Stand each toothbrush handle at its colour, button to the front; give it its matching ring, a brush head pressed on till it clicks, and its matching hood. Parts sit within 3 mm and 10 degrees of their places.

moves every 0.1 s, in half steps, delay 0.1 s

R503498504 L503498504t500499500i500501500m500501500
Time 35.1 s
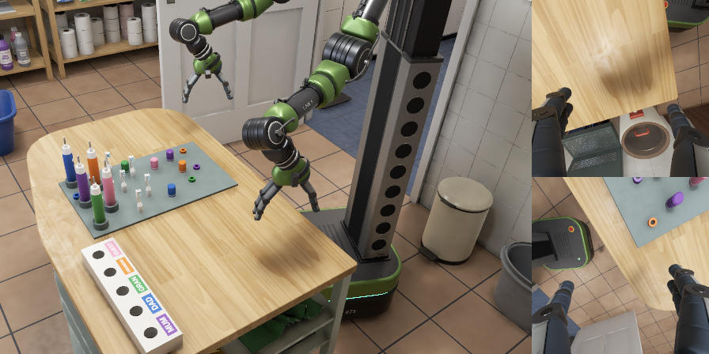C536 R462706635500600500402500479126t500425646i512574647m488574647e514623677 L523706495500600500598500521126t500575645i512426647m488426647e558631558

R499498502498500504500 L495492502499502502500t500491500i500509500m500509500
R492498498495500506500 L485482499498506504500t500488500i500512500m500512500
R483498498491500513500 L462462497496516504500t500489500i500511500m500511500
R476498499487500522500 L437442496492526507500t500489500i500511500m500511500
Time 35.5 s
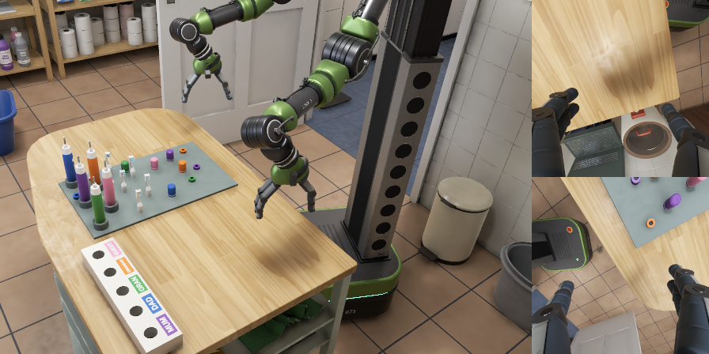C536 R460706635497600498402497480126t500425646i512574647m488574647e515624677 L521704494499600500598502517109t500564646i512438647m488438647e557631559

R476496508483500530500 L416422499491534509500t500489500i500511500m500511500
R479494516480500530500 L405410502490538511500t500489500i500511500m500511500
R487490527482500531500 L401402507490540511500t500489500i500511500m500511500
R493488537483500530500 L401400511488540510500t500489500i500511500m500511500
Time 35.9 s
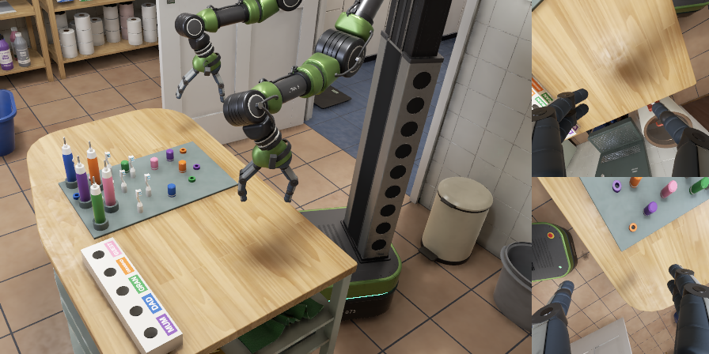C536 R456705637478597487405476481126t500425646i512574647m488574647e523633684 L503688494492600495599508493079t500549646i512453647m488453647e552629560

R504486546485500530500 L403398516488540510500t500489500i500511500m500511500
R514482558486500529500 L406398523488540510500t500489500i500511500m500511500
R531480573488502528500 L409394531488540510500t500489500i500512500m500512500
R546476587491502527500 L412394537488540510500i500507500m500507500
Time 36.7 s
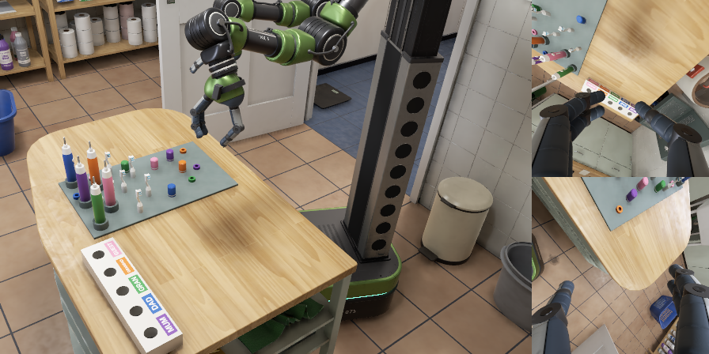C536 R468698662452585478415449486126t500425646i512574647m488574647e559650707 L475655503479597488586513450038t500527645i512473646m488473646e539624567

R601484597504502511500 L433390563486540506500t500502501i500499501m500499501
R605486594504502506500 L439388566486538506500i500494502m500494502
R608486589504502504500 L446390569486538506500
R612488585506502501500 L451392572484536505500
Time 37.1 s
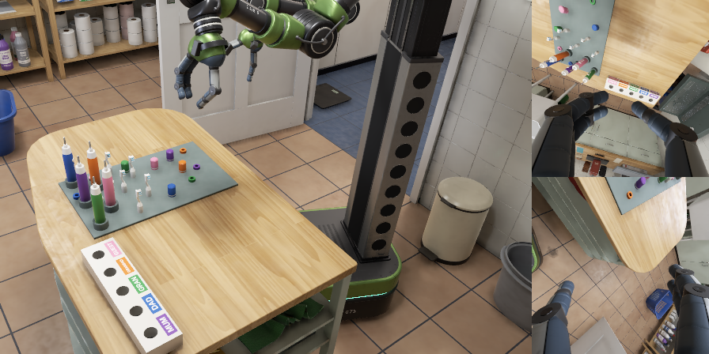C536 R485696677448583480418445486126t500425646i512574647m488574647e580650716 L463637514472595485572510431037t500528645i512473647m488473647e533622572

R617490580507502499500 L459398569487534505500
R619492575509502495500 L468410565487528505500
R621494571508502493500 L480432550492522503500
R624496566509502491500 L487454536492516503500
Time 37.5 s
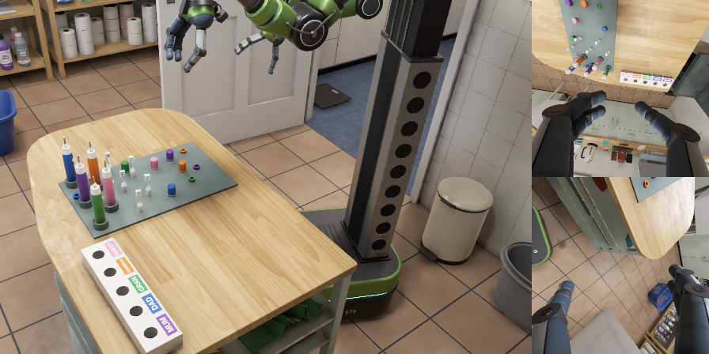C536 R507694692449585485416447484126t500425646i512574647m488574647e601645722 L457621525467593484557506418040t500529646i512472647m488472647e529620576

R626498560508502488500 L495472520
R626498556509502487500 L497486510
R624498552508500484500
R620498546509500482500
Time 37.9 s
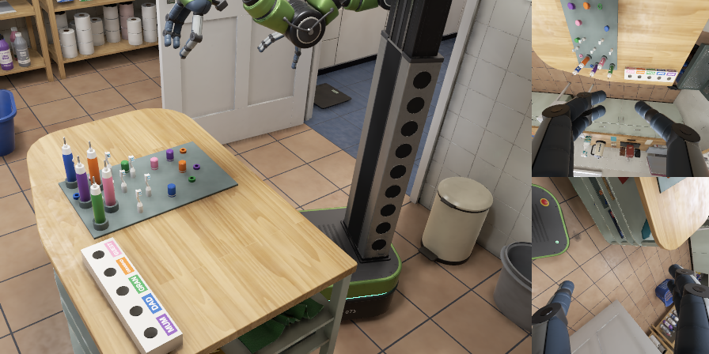C536 R526694700455589489413454482126t500425646i512574647m488574647e620636725 L456618527466593483555505417040t500529646i512472647m488472647e528619577

R606498539506500483500
R588498530506500487500
R563498522504500491500
R540498513503500495500
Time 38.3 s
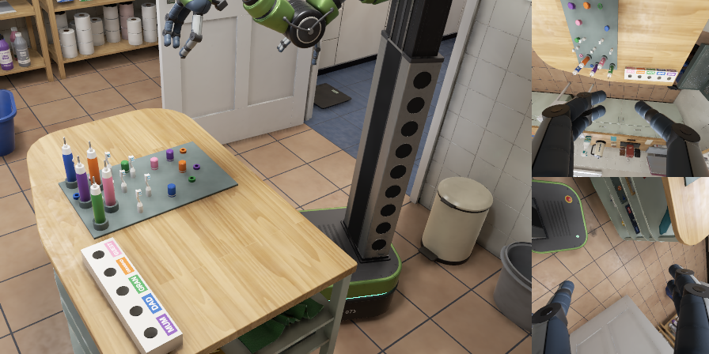C536 R543694706463592492410462481126t500425646i512574647m488574647e631627726 L456618527466593483555505417040t500529646i512472647m488472647e528619577

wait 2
R504500502
hold
L504498502
hold
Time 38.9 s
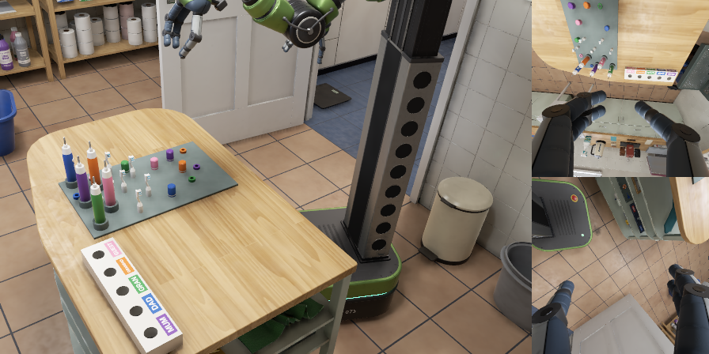C536 R544694707464593492409463481126t500425646i512574647m488574647e633626726 L456618527466593483555505417040t500529646i512472647m488472647e528619577

hold
hold
L503498504
R504500502 L504496504
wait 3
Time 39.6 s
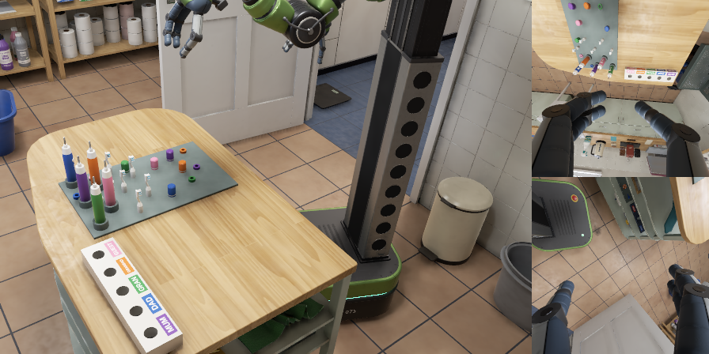C536 R544694707464593492409463481126t500425646i512574647m488574647e633626726 L456618527466593483555505417040t500529646i512472647m488472647e528619578

hold
B503503495
B512509482
B525518464
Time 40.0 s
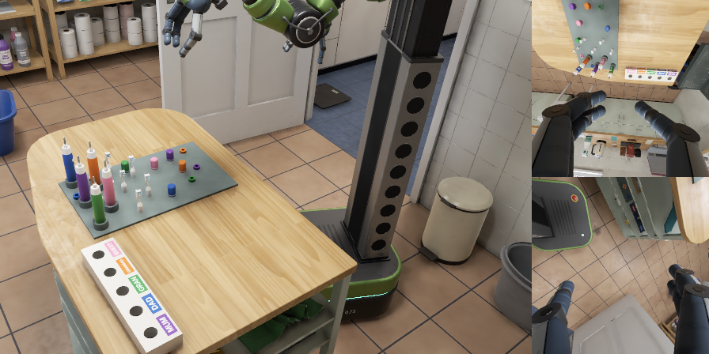C536 R545694707463593493409462484126t500425646i512574647m488574647e633626724 L451617531465592484552505415040t500529646i512472647m488472647e525619577

R495500496501500498500 B537526448
B544531437
B547532432
B546531434
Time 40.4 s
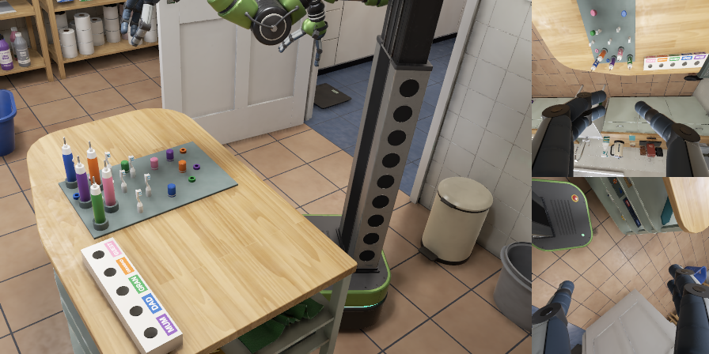C536 R536694699463593500407463500126t500425646i512574647m488574647e627626703 L412618542463593491536505407040t500529646i512472647m488472647e497619577

B541528441
B531522454
B519514471
hold
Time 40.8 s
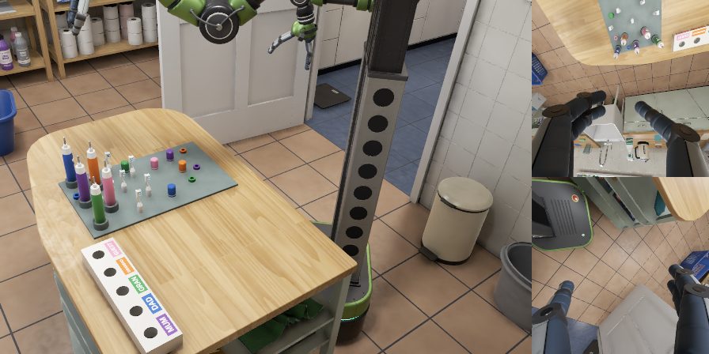C536 R530694697464593504407464511126t500425646i512574647m488574647e621626686 L389619555463593495525505403040t500529646i512472647m488472647e474619580

R512498504
L510494499
hold
hold
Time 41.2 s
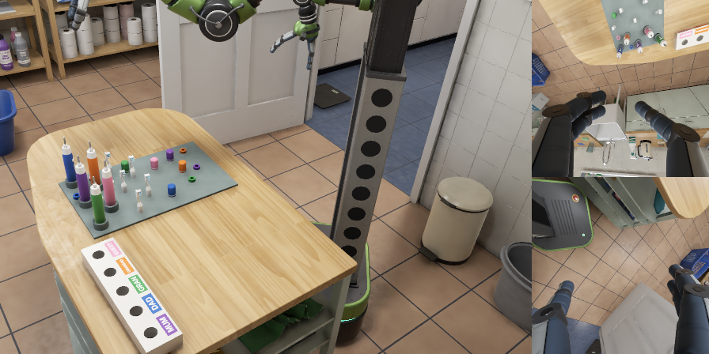C536 R533694698463593504408463511126t500425646i512574647m488574647e622626687 L392617556462592495525505403040t500529646i512472647m488472647e474619580

hold
hold
hold
hold
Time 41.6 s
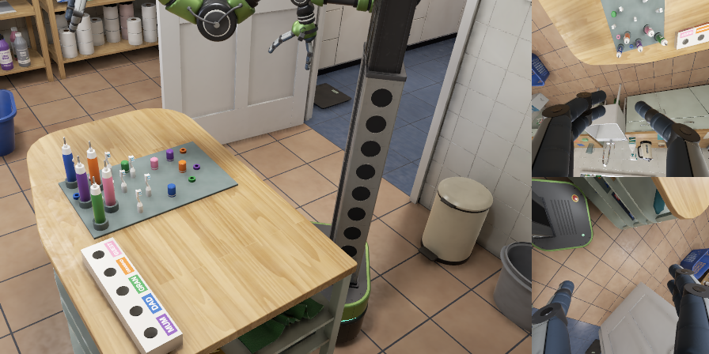C536 R531694697464593504408464511126t500425646i512574647m488574647e621626687 L389618555463593495525505403040t500529646i512472647m488472647e474619580

hold
hold
hold
hold
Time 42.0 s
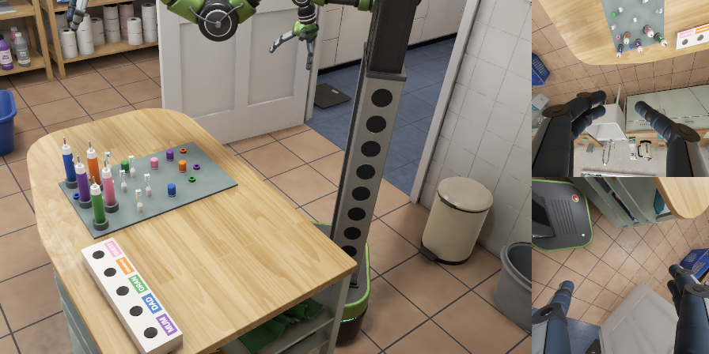C536 R532694697464593504408463511126t500425646i512574647m488574647e621626687 L391618556462592495525505403040t500529646i512472647m488472647e474619580

R500502500 L500502500
R502510500e500510500 L502508500e500510500
R504520501e500520500 L504518501e500520500
R504530501e500534500 L506528501e500532500
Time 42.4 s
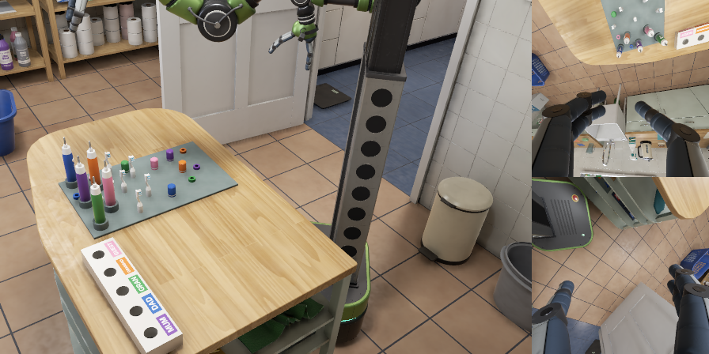C536 R532696697464593504408463511126t500425646i512574647m488574647e621627687 L390620556462593495525505403040t500529646i512472647m488472647e474620580

R504540501e500544500 L504538501e498542500
R502550500e498552500 L504548501e500550500
R502560500e498556500 L502560500e502556500
R500566500e498556502 L502564500e504560501
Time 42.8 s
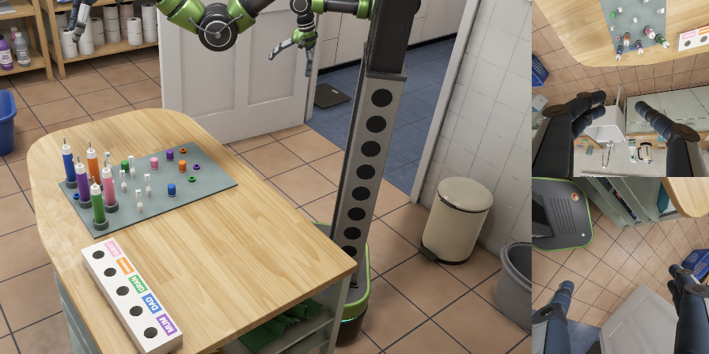C536 R532705697464593504408463511126t500425646i512574647m488574647e621635687 L390629556462593495525505403040t500529646i512472647m488472647e474628580

R502562500e498556500 L502562500e504558501
R502556500e498556500 L502554500e500554500
R502552500e500554500 L504550501e500554500
R502552500e498554500 L504550501e500552500
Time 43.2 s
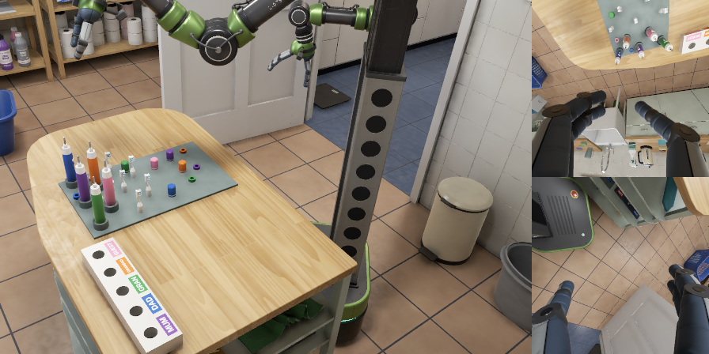C536 R532715697464593504408463511126t500425646i512574647m488574647e621644687 L390639556462592495525505403040t500529646i512472647m488472647e475638580

R502552500e498554500 L504550501e500552500
R502552500e498554500 L502552500e500552500
R502552500e500554500 L502550500e498552500
R502554500e500554500 L502552500e500554500
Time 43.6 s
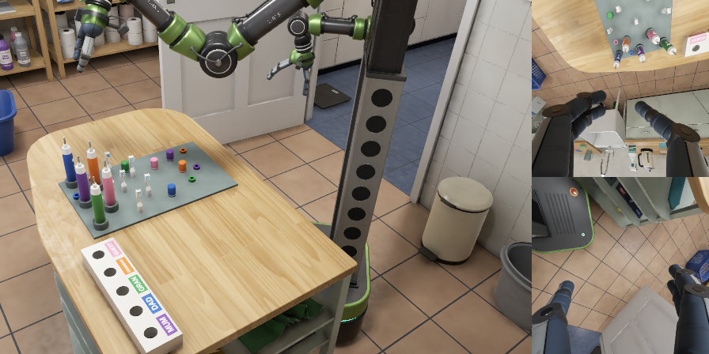C536 R532724697464593504408463511126t500425646i512574647m488574647e621653687 L390648555462593495525505403040t500529646i512472647m488472647e475647580

R502552500e500554500 L502550500e498552500
R502554500e498554500 L502554502e500554500
R502552500e498554500 L502552502e500552500
R502550500e500554500 L502550502e500552500
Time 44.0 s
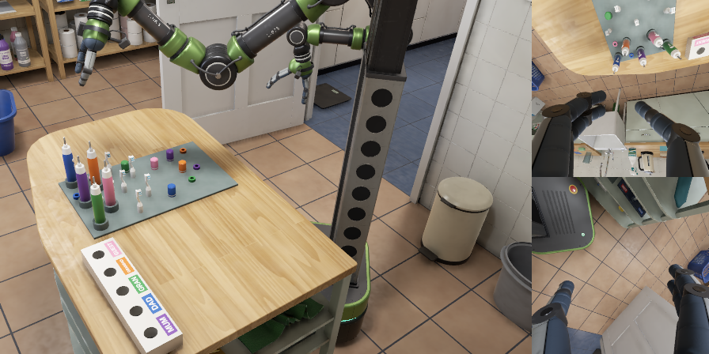C536 R532733697464593504408463511126t500425646i512574647m488574647e621662687 L390657556462593495525505403040t500529646i512472647m488472647e475656580

R502552500e500554500 L504550501e500552500
R502554500e500554500 L504552501e500554500
R502552500e500554500 L504550501e500552500
R502550500e498554500 L502550500e498552500
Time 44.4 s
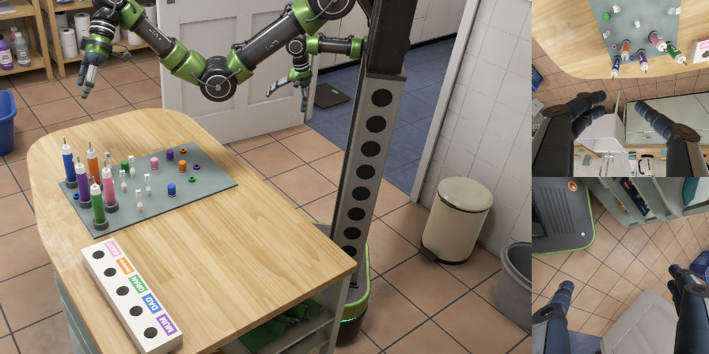C536 R532742697464593504408463511126t500425646i512574647m488574647e621671687 L390666556462593495525505403040t500529646i512472647m488472647e475665580

R502552500e498554500 L502550500e500552500
R502552500e498554500 L502550500e500552500
R502554500e498554500 L502552500e500552500
R502550500e500554500 L502550500e500552500
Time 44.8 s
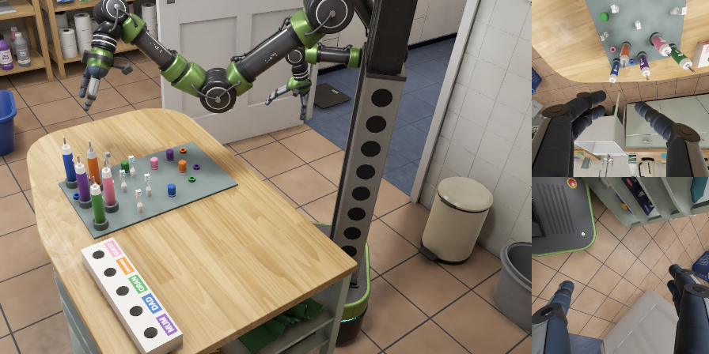C536 R532749697464593504408463511126t500425646i512574647m488574647e621680687 L390673556462593495525505403040t500529646i512472647m488472647e475674580

R502552500e498554500 L502552500e500554500
R502552500e500554500 L502550500e500552500
R502550500e498554500 L502548500e498552500
R502544500e500554500 L502542500e496548499
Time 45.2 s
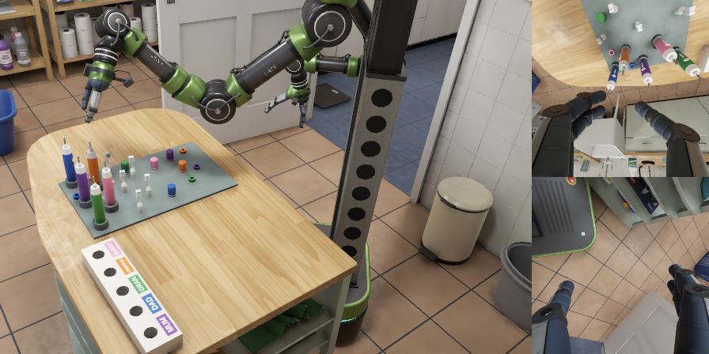C536 R532758697464593504408463511126t500425646i512574647m488574647e621689687 L390682556462592495525505403040t500529646i512472647m488472647e475683580

R502534500e500548500 L502532500e494542499
R502524500e500534500 L502522500e496528499
hold
hold
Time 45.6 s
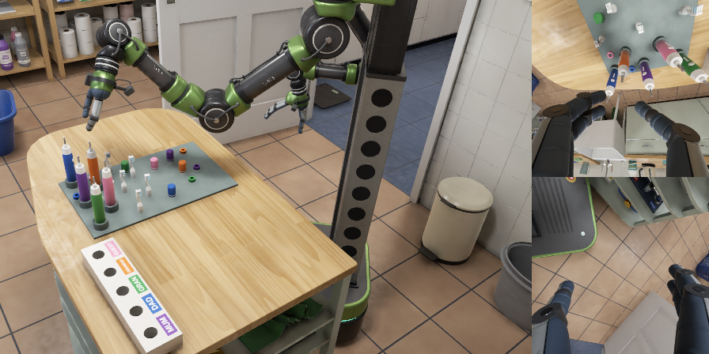C536 R532763697464593504408463511126t500425646i512574647m488574647e621695687 L390687556462593495525505403040t500529646i512472647m488472647e474688580

L504500501
hold
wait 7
L496510497
L492524497
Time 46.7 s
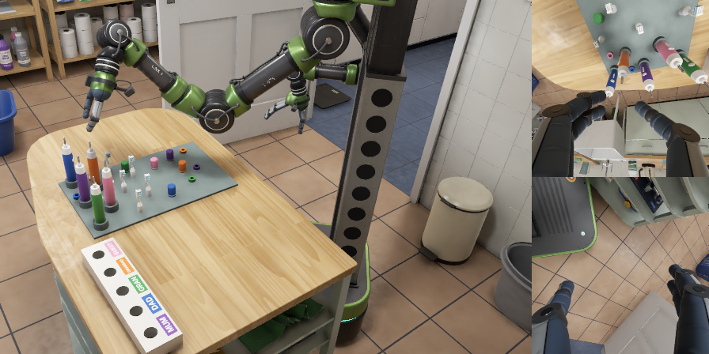C536 R532763697464593504408463511126t500425646i512574647m488574647e621695687 L390687556462592495525505403040t500529646i512472647m488472647e474688580

L489550494
L491572495
L494590497
L498594498
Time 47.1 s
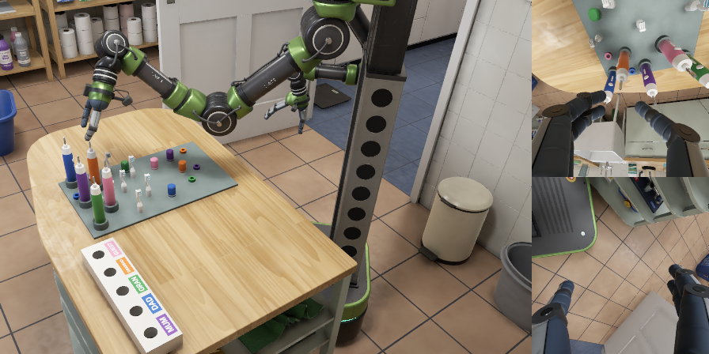C536 R532763697464593504408463511126t500425646i512574647m488574647e621695687 L388698555463593495525505403040t500529646i512472647m488472647e477692580

L502590500
L502580500t500499500i500501500m500501500
L504564503t500495499i500504499m500504499
L502544500t500499500i500501500m500501500
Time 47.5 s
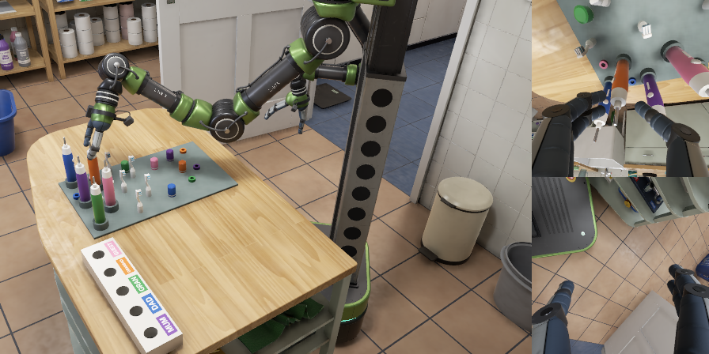C536 R532763697464593504408463511126t500425646i512574647m488574647e621695687 L388712555462593495525505403037t500528645i512473646m488473646e482697580

L502528500t500494498i500505499m500505499
L502514500t500501500i500499500m500499500
L502506500i500499500m500499500
hold
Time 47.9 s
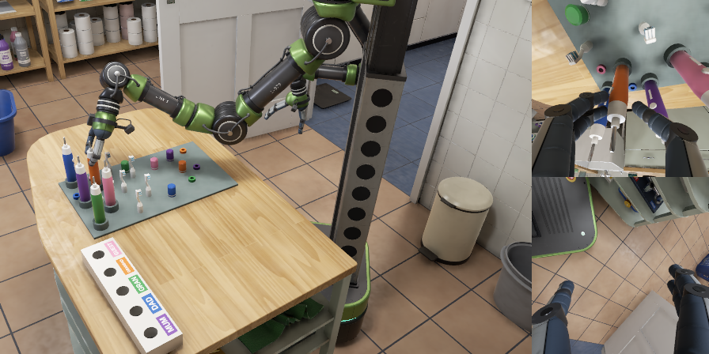C536 R532763697464593504408463511126t500425646i512574647m488574647e621695687 L388716555462593495525505403034t500526645i512475646m488475646e484698580

hold
Lt500496500i500504500m500504500
hold
Lt500496500
Lt500496500i500504500m500504500
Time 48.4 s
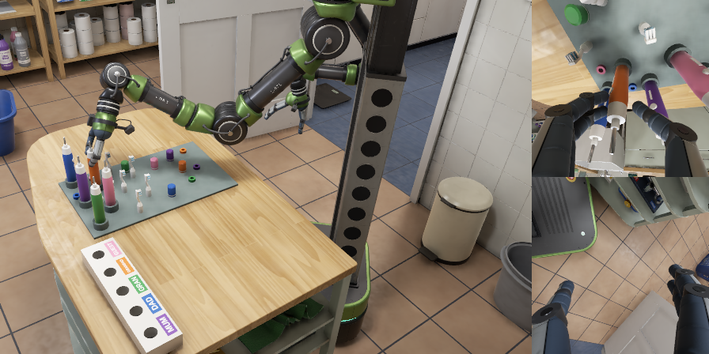C536 R532763697464593504408463511126t500425646i512574647m488574647e621695687 L388716555462593495525505403028t500523645i512478646m488478646e484698580

Lt500496501i500504501m500504501
Lt500496500
Lt500495500i500505500m500504500
Lt500499500i500501500m500506500
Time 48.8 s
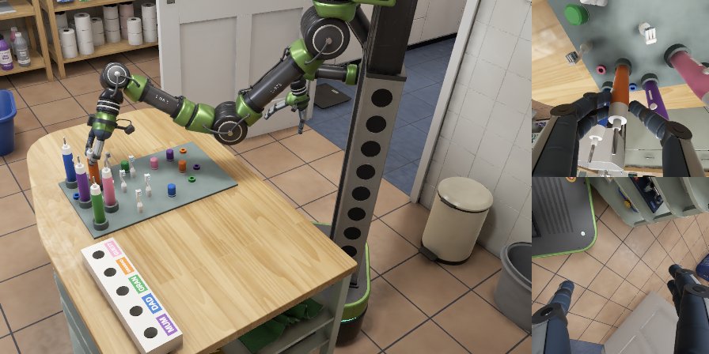C536 R532763697464593504408463511126t500425646i512574647m488574647e621695687 L388716555462593495525505403021t500519646i512481647m488481647e484698580

Li500502499m500501499
Lt500493497i500506498m500505498
Lt500486494i500511496m500509496
Lt500487495i500510497m500509497
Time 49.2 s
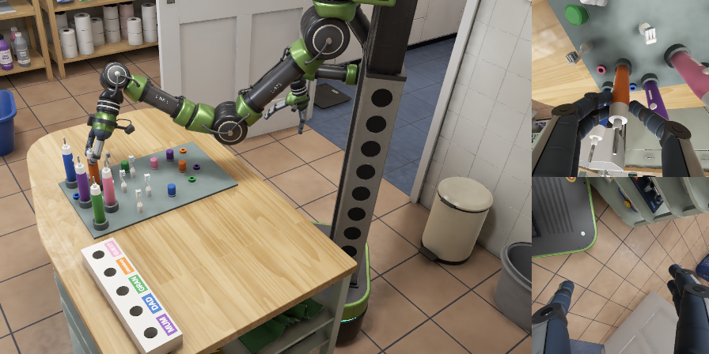C536 R532763697464593504408463511126t500425646i512574647m488574647e621695687 L388716555462593495525505403020t500519645i512482647m488483647e484698580

hold
hold
L502484500t500489496
L502466500
L502434500
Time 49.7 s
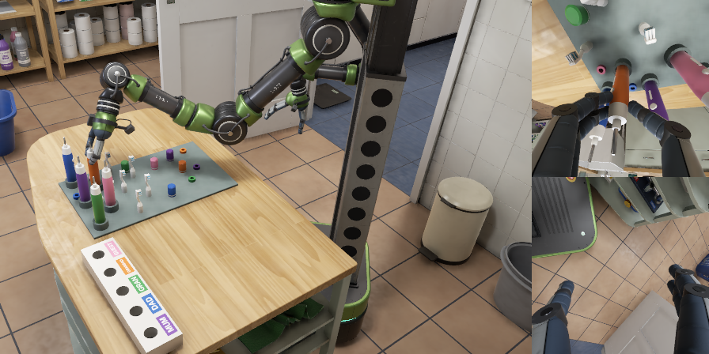C536 R532763697464593504408463511126t500425646i512574647m488574647e621695687 L388714555462592495525505403018t500518645i512482647m488483646e483697580

L504406499
L507380491500502500500t500488496i500511497m500509497
L511370479500504500500t500487495i500512496m500511496
L515368464500508500500t500485494i500513495m500512496
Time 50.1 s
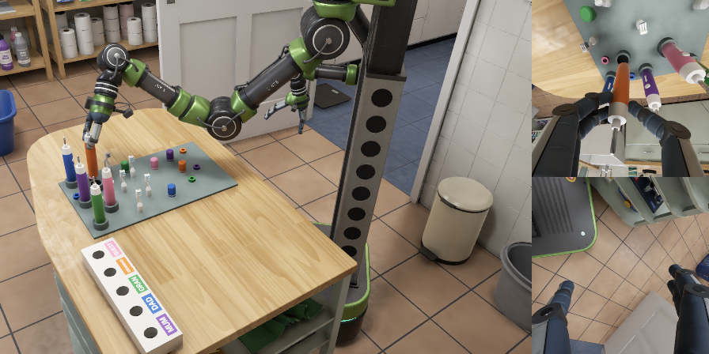C536 R532763697464593504408463511126t500425646i512574647m488574647e621695687 L389695553462592495524505403018t500517645i512482647m488483646e478692579

L521374448500512500500t500484494i500514495m500513496
L528386429500518500500
L533400416500522500500
L540420398498524500500
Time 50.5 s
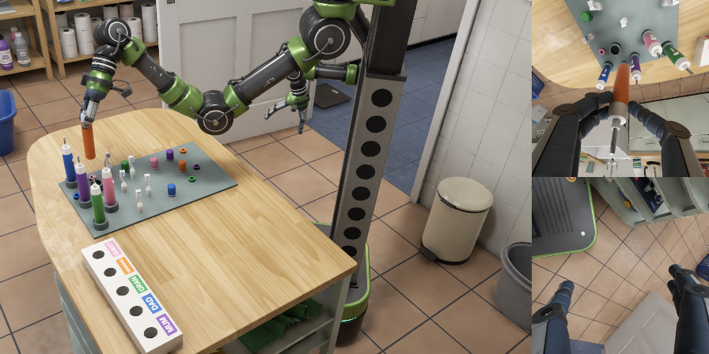C536 R532763697464593504408463511126t500425646i512574647m488574647e621695687 L392678543462592499515505401018t500517645i512482647m488483647e472685572

L543436389498526500500
L546456379498528500500
L549472375500530500500
L549488371500530500500
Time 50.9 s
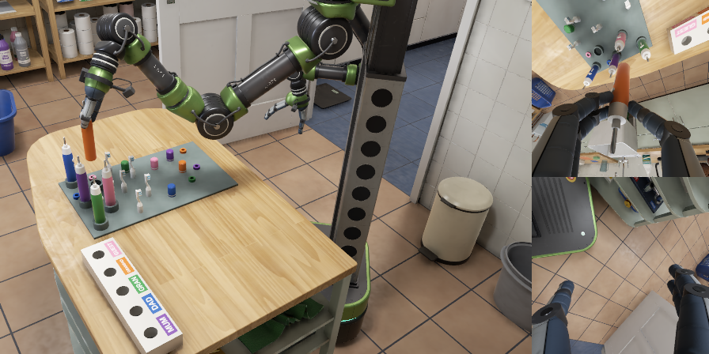C536 R532763697464593504408463511126t500425646i512574647m488574647e621695687 L399670523463593504499505400018t500517645i512482647m488483647e473682558

L549500371500530502500
L549514373498530502500
L549524375498530502500
L548536379498530502500
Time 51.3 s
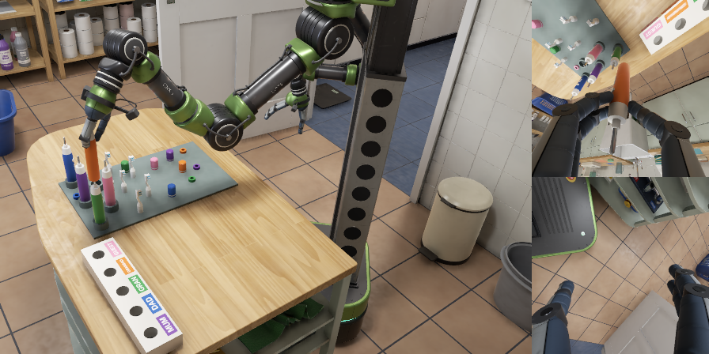C536 R532763697464593504408463511126t500425646i512574647m488574647e621695687 L408672499464593511479504402018t500517645i512482647m488483647e480682544

L546544381500530502500
L545554385500528502500
L543562389498526500500
L540574398498524500500
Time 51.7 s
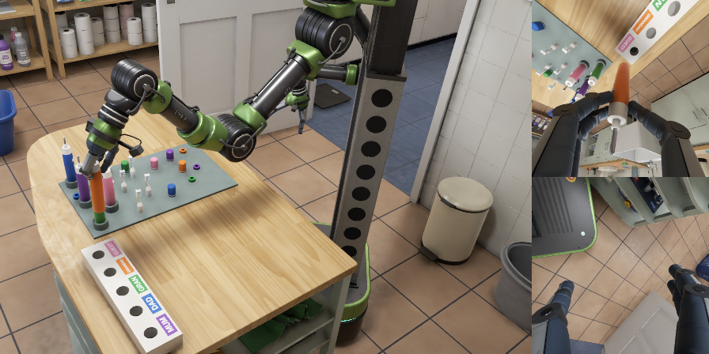C536 R532763697464593504408463511126t500425646i512574647m488574647e621695687 L414680482466593517465504406018t500517645i512482647m488483647e489682534

L536584408498522500500
L530590427500518502500
L523588445500514502500
L514574468
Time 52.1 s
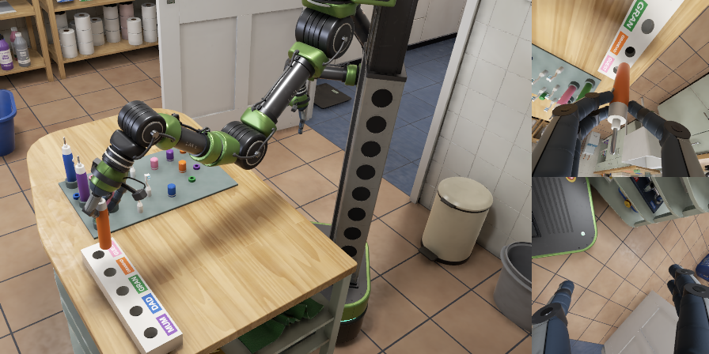C536 R532763697464593504408463511126t500425646i512574647m488574647e621695687 L419695468468593521454504411018t500517645i512482647m488483647e495684529

L510556485
L504534497
L504520501498500500500
hold
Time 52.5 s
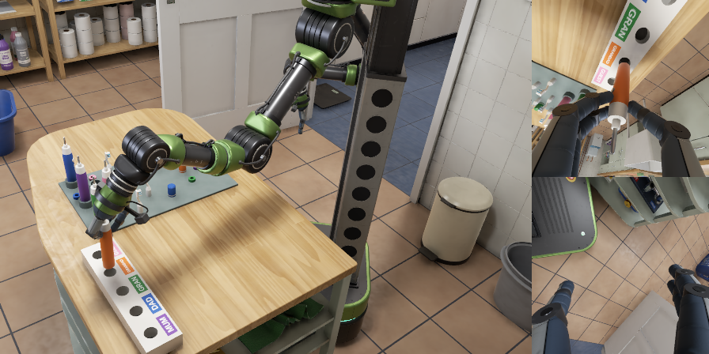C536 R532763697464593504408463511126t500425646i512574647m488574647e621695687 L420703465468593521453504412018t500517645i512482647m488483647e497686530

hold
L502496502
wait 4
L502496502
L501494504t500485494m500513494
hold
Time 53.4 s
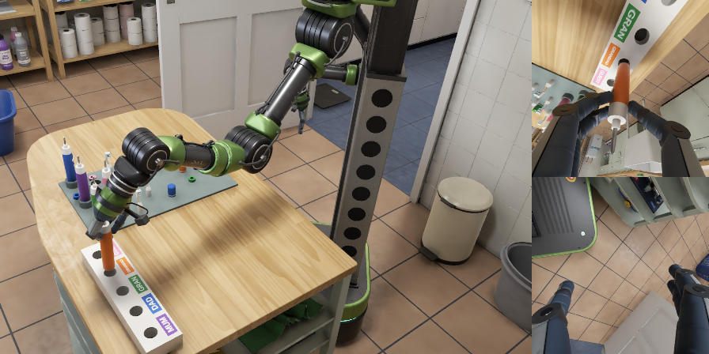C536 R532763697464593504408463511126t500425646i512574647m488574647e621695687 L420704465468593520453503412018t500517645i512482647m488483647e497686530

hold
hold
L500500500
L498502500502500498500
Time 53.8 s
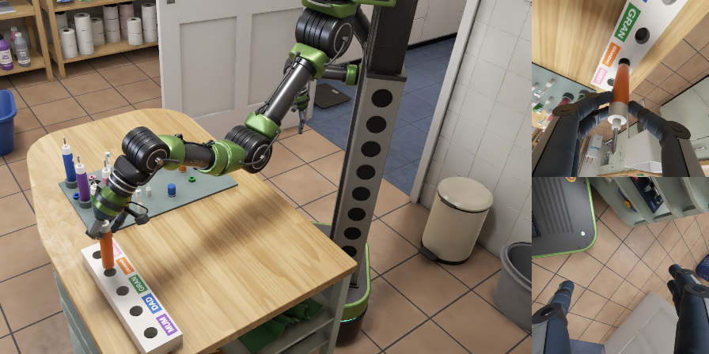C536 R532763697464593504408463511126t500425646i512574647m488574647e621695687 L420703466468593520453503412018t500517645i512482647m488483646e497686530

L496510499503500494500
L496516499505500493500
L498526502
L500530502
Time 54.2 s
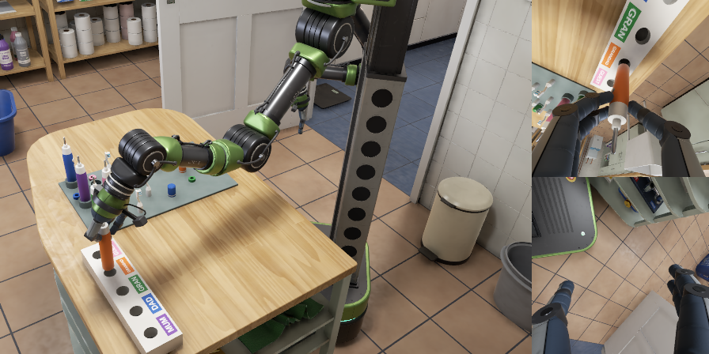C536 R532763697464593504408463511126t500425646i512574647m488574647e621695687 L419706465471593522453507412018t500517645i512482647m488483646e496685529

L502532502
R502500502 L502532502
L504538503
L502546502
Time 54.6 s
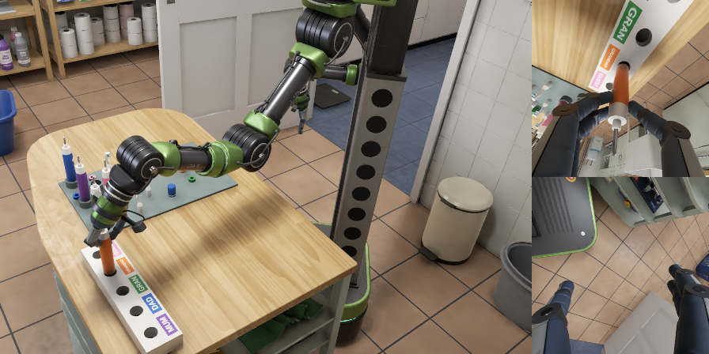C536 R532763697464593504408463511126t500425646i512574647m488574647e621695687 L419709465471593522453506412017t500517644i512482646m488483645e497685530

L500550502
L497552504
L495552505
L495552505
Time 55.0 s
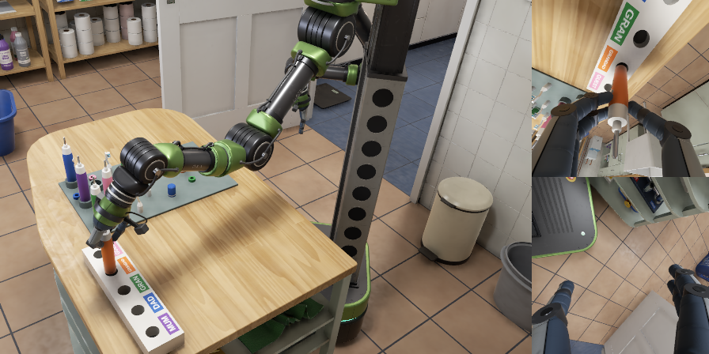C536 R533763698463593504408463511126t500425646i512574647m488574647e621695687 L420710465470593521453505412017t500517644i512482646m488483645e497686529

L495552507503502496500
L495550507m500512497
hold
hold
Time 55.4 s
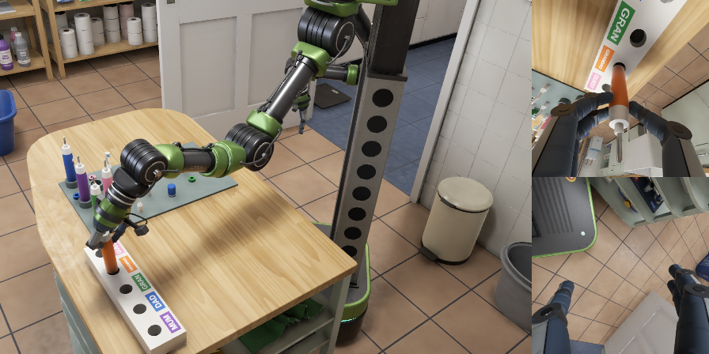C536 R533763698463593504408463511126t500425646i512574647m488574647e621695687 L420710465470593521453505412018t500517644i512482645m488483644e497686529

hold
hold
hold
hold
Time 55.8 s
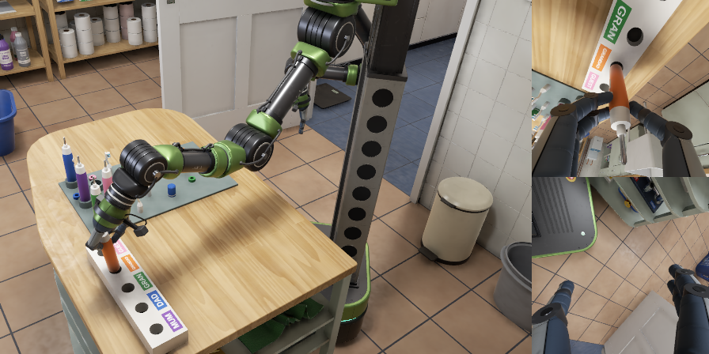C536 R533763697463593504408463511126t500425646i512574647m488574647e621695687 L420711464470593522453505412018t500518644i512482645m488484644e497686529

L499510506
L502478502
L502462500
L500450498
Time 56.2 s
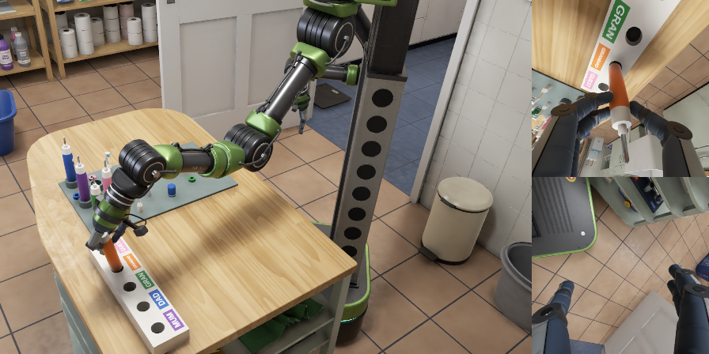C536 R532763697464593504408463511126t500425646i512574647m488574647e621696687 L419709465472593523452508412019t500518644i512482646m488483646e496685529

L506458503m500513496
L505472505
hold
hold
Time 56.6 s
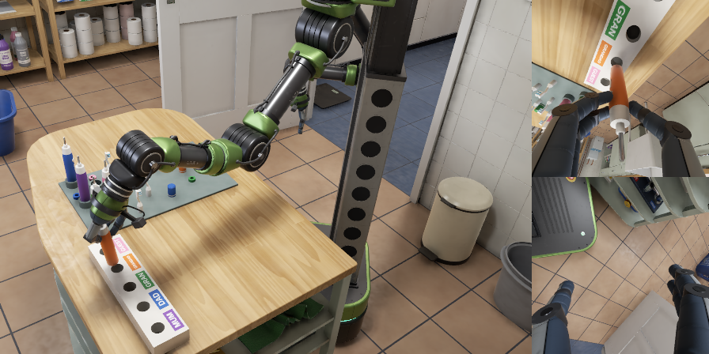C536 R532763697464593504408463511126t500425646i512574647m488574647e621695687 L420704465472593523453507412018t500518644i512482647m488483646e496684528

hold
hold
hold
hold
